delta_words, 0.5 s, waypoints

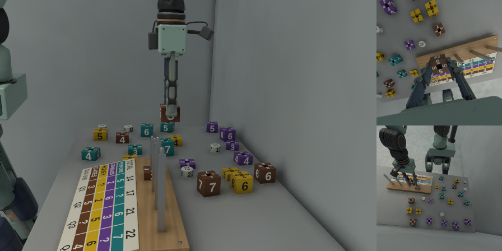R -36 176 797, 1 100 1, 15 1 -99, 43. Base. Camera 1197, 1 27 96, 100 -4 0

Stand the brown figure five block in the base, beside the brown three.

R left 25 down 5 near 79 ccw 1 close 11 B500500500
